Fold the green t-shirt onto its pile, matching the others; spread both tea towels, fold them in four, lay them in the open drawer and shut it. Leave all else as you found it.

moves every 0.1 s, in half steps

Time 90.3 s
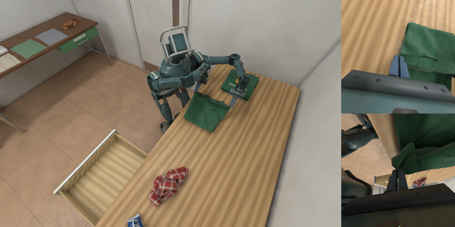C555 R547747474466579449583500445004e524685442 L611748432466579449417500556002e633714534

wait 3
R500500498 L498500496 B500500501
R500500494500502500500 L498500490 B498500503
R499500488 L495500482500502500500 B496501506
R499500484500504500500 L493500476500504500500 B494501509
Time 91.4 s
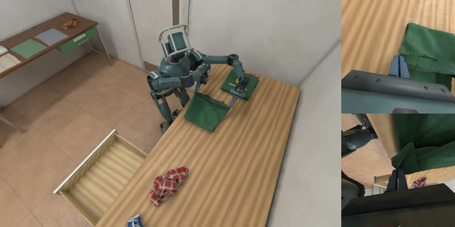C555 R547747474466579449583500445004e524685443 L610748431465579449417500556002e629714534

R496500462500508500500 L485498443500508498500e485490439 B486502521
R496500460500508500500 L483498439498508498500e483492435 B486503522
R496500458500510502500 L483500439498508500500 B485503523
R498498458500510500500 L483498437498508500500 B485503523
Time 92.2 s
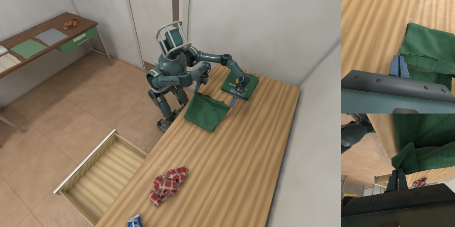C555 R547747474466579449583500444004e521685445 L610748431466579449417500556002e613713533

R496500462500508500500 L485500443500508500500 B486502521
R498500464500508500500 L488500444500508500500 B487502520
R499500468500506500500 L488500452498506498500 B489503518
R499500472500506500500 L490500458498504498500 B490502516
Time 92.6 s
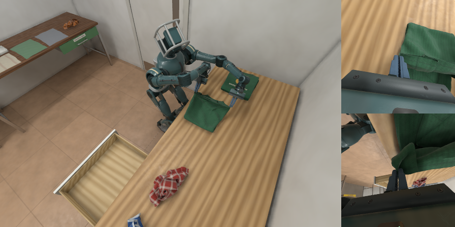C555 R547747474466579449584500445004e520685445 L610748432466579449417500556002e603713530

R499500476500506500500 L492500464500504500500 B491502513
R499500482 L493500472500504500500 B493501510
R499500488500502500500 L495500480 B495501507
R500500492 L499500488 B497500505
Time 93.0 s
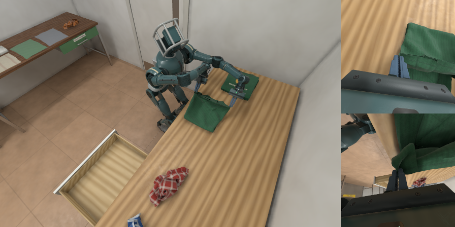C555 R547747474466579449584500445004e519686446 L610748432466579448417500555002e595713527

L498500494500502500500
L500498498
hold
hold
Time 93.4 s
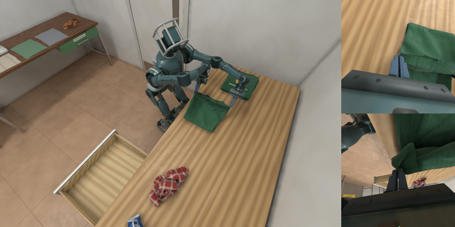C555 R547747474466579449584500445004e519686446 L610748432466579449417500556002e593713525

R500500500 L500500500
L500500500
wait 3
R500502502 L502502502
R508512510502500498500e505494512 L507512512502500498500
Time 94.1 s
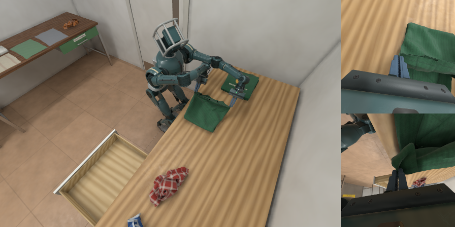C555 R547747474467579449584500445004e519686446 L611748432466579449417500555002e593713526

R515522519506500498500e509488524 L511522522504500498500
R519528525506502496500e511484532 L515528527504500498500
R521530525506502496500e511488532 L515530527504500498500
R521530525506500496500e513498525 L515530527504500498500
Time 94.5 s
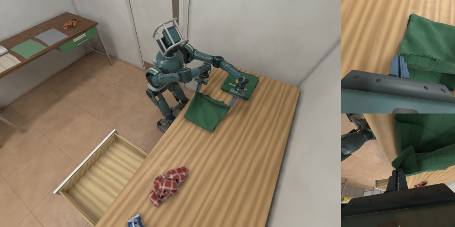C555 R551753479468582452583500445004e521683452 L613754438467581451417500556002e597715531

R521528525508500496500 L515528525504500498500
R521528525508500496500 L515528527504500496500
R521530523506502496500 L515530527504500496500
R519530525506502496500 L515530527504500498500
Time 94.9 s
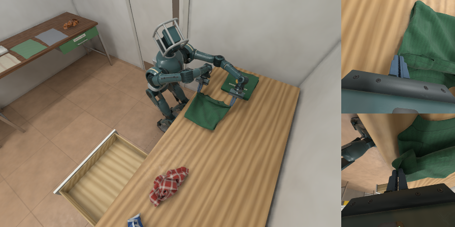C555 R556759484470585456583500444004e524686455 L616760443469583453417500555002e601718536

R519528523506500496500 L513528527506500498500
R521526521508500496500 L509528530506500496500
R525524517508500496500 L503524530506500496500
R525522515506500494500 L501522530508500496500
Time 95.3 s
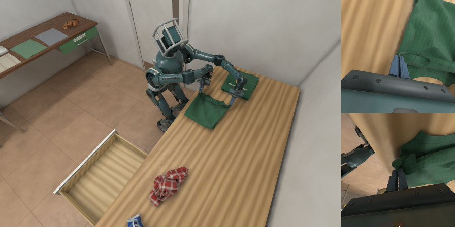C555 R560764488473588461583500444004e527691457 L618766449471585457417500555002e604720542

R525522515506500494500 L501522528508500496500
R523522515506500496500 L499522530508500496500
R525522513506500496500 L501524530508500496500
R525524515508500496500 L499524530508502496500
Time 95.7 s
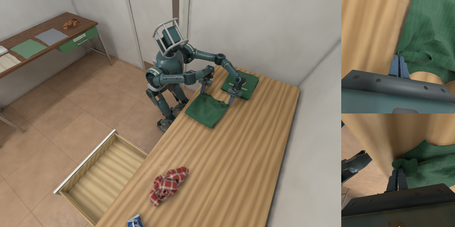C555 R565769491476590464583500444004e530694459 L618770455474589461417500555002e606721547

R523522513508500496500 L499522528506502496500e509498522
R514514507 L499514518504500498500
L500504508
hold
hold
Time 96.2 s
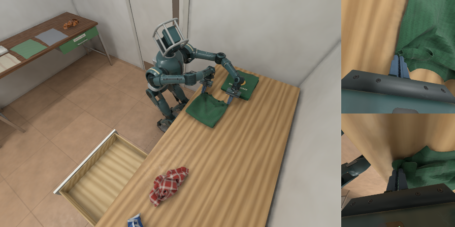C555 R568771493477591466583500444004e531697460 L618773459475590464417500556002e607721550

hold
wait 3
R500500500500500500510 L500500500500500498510
R502502500 L500502500500500498512
hold
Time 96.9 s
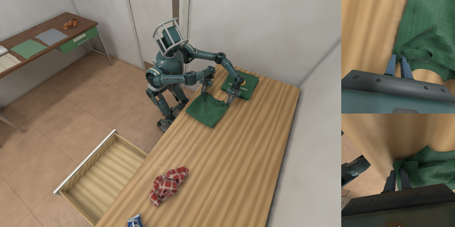C555 R568771492477591466583500444014e531697460 L618773459476590463417501556014e607720550

R502502500500500500508 L500502502500500500508
hold
R502498498 L498498502502500500500
R502482496506500494500 L498482502506500496500
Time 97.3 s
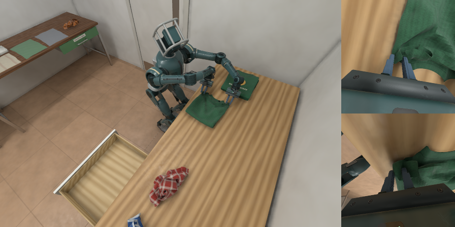C555 R568771492478592467583500444022e531697460 L618772459476590464417500556023e607720550

R502464496514500489505 L498464504510500492505
R502454496519500487500 L498452506514500489500
R502452498519500487503 L498452506516500491503
R502452496519500487500 L500452506514500491500
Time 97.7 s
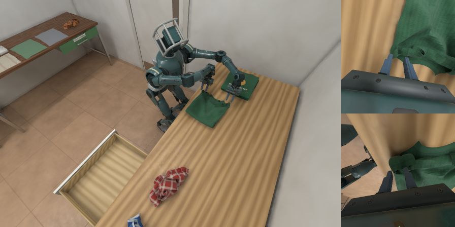C555 R568762492486597479583499444030e526693452 L617763460482595473417500556031e606714548

R502452496519500487503 L498452506514500491500
R502452496519500487500 L498452508514500489500e487456483
R502454498518500489500 L498456506514500491500
R502470498512500493500 L500470504
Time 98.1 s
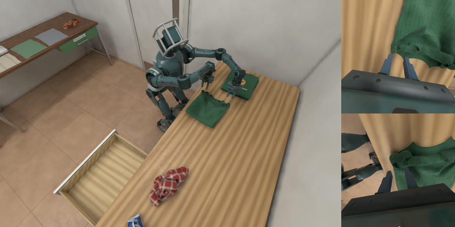C555 R569752491495600492583500444033e519690444 L617753461489598482417501556031e603706544

L500488502504500498503
hold
hold
hold
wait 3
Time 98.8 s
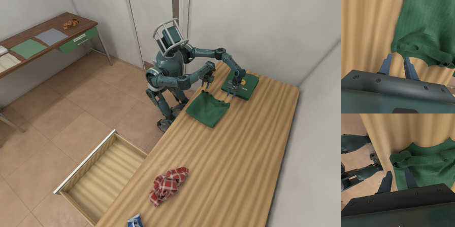C555 R569752491495600493583500444033e519690442 L617753462489598483417501556034e603705543

hold
R500502500500516498506 L496504498500516498506
R502506500500532498513 L494506498500532496512
R504506500500538498500e500492504 L492508498502538494500
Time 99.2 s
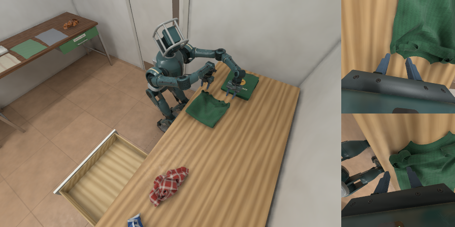C555 R569753491495600493574499433046e518690442 L616754461488598484426502567046e602706542

R504506500500538498506 L494508500502538494509
R502506502500538498500 L494506500502538494500
R502508500500540498506 L494506500500538496507
R504506500500540498500 L492506498500538496500
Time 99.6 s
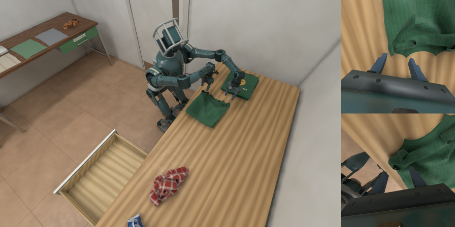C555 R570754491495600495553498415058e519689443 L615755461488599488447504584059e602707540

R504504500502538498507 L494506500502538494506
R504506500502538498500e496492502 L494506498502540494500
R504506498500538498506 L494508498500538494506
R504506500500538498500 L492508500500538494500
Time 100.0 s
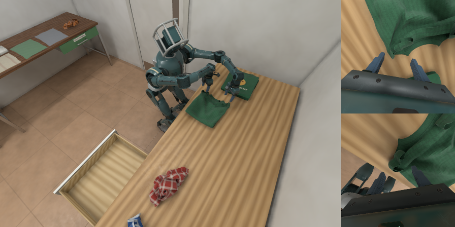C555 R571755491495600497528498404071e518688443 L614756461489599492472505596071e601708538

R504506500500538498507 L492506500502538494507e494492494
R502506498500538498500 L494506498502538494500e494494492
R502506500500538498506 L494506498500538494506
R504506500500538498500 L494506500500538496500
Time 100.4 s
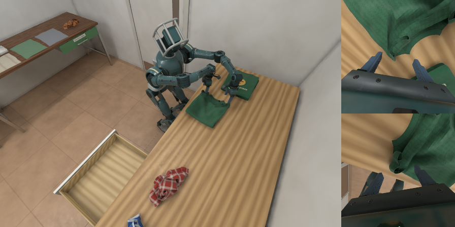C555 R571756491496600498500498400084e518687444 L612758461492600495500505600084e600707537

R504506500500538498506 L494508500502538494506
R504506500500538496500 L494506498502538494500
R502506500500538496507 L492506498502538494507
R504506498500538498500e496490504 L494506498500538494500
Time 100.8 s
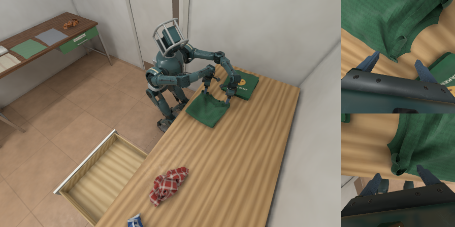C555 R572758491498600499473498404097e518686444 L611759461495600498527503596097e599708536

R504506498500538498506 L496506498500538494506
R504506500500538498500 L496506500502538496500
R504506500502538498506 L494506498502538496507e496494496
R504506500502538498500 L494506498500538494500
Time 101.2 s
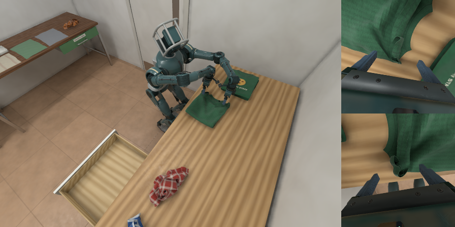C555 R573759490499600500448500415110e517685445 L610760461498600500553501585110e599708535

R504508498500536498500 L494508498500534494500
R500514498500524498500 L496516498500522496500
R498522498500508500500 L498524496
R496528498 L498528496
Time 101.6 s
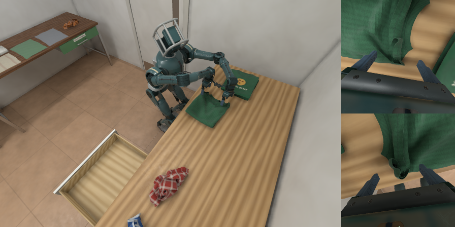C555 R573762490500600500436500423110e517685445 L609764460500600500564500577110e599709535

R498530498e504506502 L498530498
R498530498 L498530498
R496528496 L496528496
R489520488 L489520488
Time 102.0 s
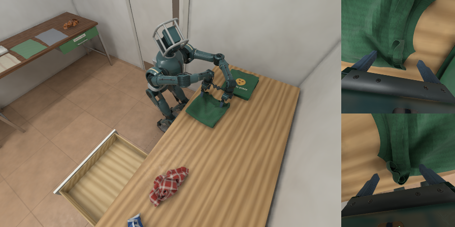C555 R572768489499600500436500423110e518687445 L608770459500600500563500577110e599712534

R483512479 L483514479
R481508475 L479508475
R479508475 L479506475
R479508475 L481506475
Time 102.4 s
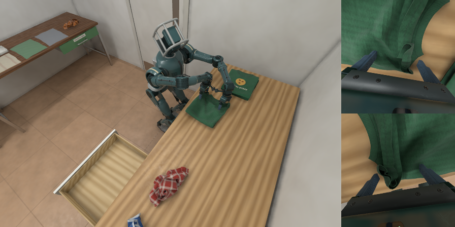C555 R568770484499600500436500423110e515687440 L604772454500600500564500577110e596714530

R479506477 L481508475
R483508479 L481510479
R485508481 L483510483
R485510485 L487510483
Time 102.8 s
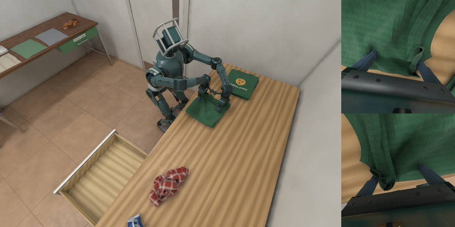C555 R565772480499600500437500423110e512687436 L601774450500600500564500577110e593715525

R487510485e490496492 L487508485
R492506490 L492504490
hold
L500502500
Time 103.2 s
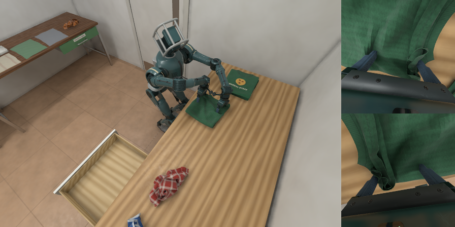C555 R563773478500600500437500423110e510687435 L599774448500600500563500577110e591716523

hold
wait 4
R500502500
R500504500 L500502500
R500506500 L500506500
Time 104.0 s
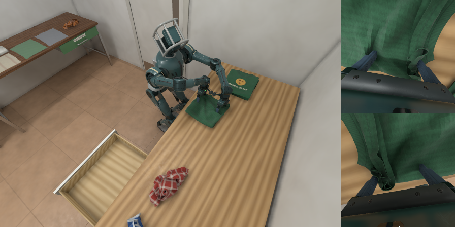C555 R563773478499600500436500423110e510687435 L599774448500600500563500577110e591716523

R500506500 L500508500
R500506500 L500508500
R500506500 L500506500
hold
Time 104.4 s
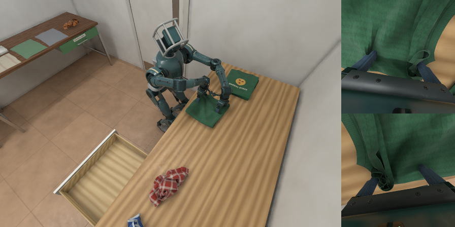C555 R563774478499600500437500423110e511687435 L599776448500600500563500577110e591717523

R500504498 L500504500
L500506500
R500504498 L500506500502500500500
R500504500
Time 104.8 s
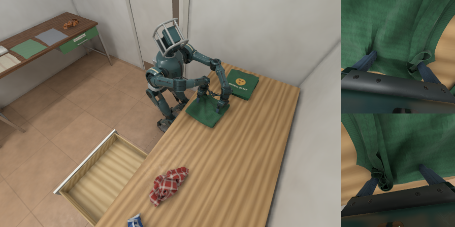C555 R563774478500600500437500423110e511688435 L599776448500600500563500577110e591717523

hold
hold
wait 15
R498504498500498500500 L500506502502498500500
R492504492500490500500 L502506510502490498500
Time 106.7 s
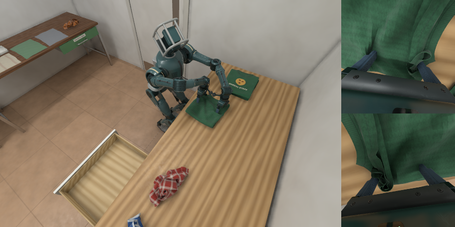C555 R563774478500600500437500422110e511688435 L599776448499600500563500578110e591717523

R483504489498482500500 L503504518502482498500
R479504489498478500500 L503504524502478498500
R480504491500476500500 L503506524502478500500
R480504491500478500500 L501506524502478500500
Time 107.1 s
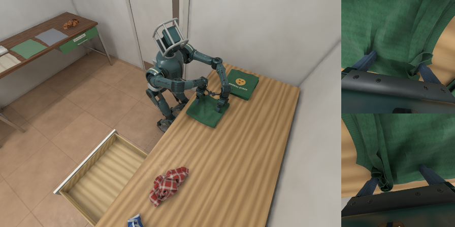C555 R559775476500600500450500413109e508688432 L599776453499600500550501586110e595717527

R479504489500478500500 L499506524502478498500
R479504489500478500500 L499504524502478498500
R479504489500476502500 L499506524502478500500
R479504489498476502500 L497506524504478500500
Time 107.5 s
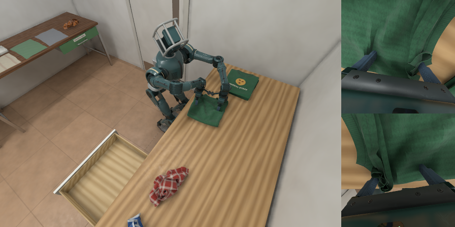C555 R556775474500600500464500407109e505688429 L599776457500600499536501593110e598717532

R479504487498478500500 L495506526504478500500
R479504485500478500500 L493504526504478500500
R479504485500478502500 L493506526502478500500
R481504487500478502500 L491506524504478500500
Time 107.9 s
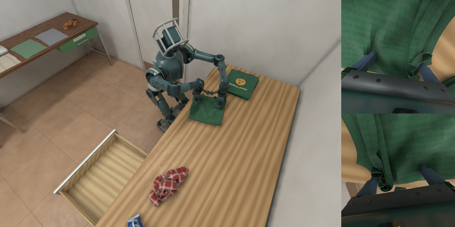C555 R552775472500600500478500402109e501689426 L597776462500600499522501598110e601717537

R481504487500478500500 L489506525504478500500
R481504487500476500500 L489506525504478500500
R481504485500476500500 L489506525504478500500
R483504485498478502500 L487506527504478500500
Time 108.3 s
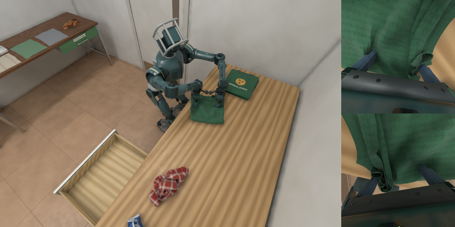C555 R548775469501600500494500400109e497690423 L595776466500600499506501600110e603716541

R483504485498478502500 L485506525504478500500
R483504485500478500500 L485506525504478500500
R483504485500478500500 L485506525504478500500
R483504485500478500500 L483506525504478500500
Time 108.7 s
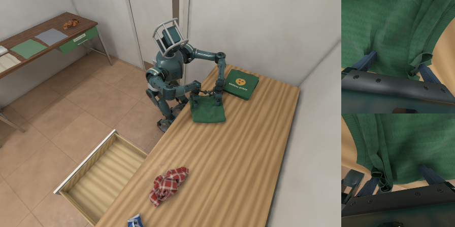C555 R545775466501600500510500400109e493691421 L591776470500600499490501600110e605716545

R485504485500476502500 L481506525504478500500
R485504485500478502500 L481506525504478500500
R487504485500478500500 L481506525504478502500
R487504485498478500500 L479506523504478502500
